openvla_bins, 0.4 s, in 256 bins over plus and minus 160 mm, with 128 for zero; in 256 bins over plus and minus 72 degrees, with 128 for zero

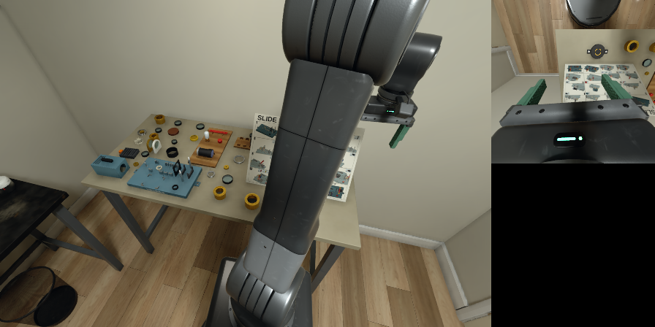R 341 -63 607, 0 71 70, -99 -12 12, 110. Base. Camera 751, 0 -71 -70

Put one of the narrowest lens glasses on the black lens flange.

123 126 133 128 128 128 162 128 128 128
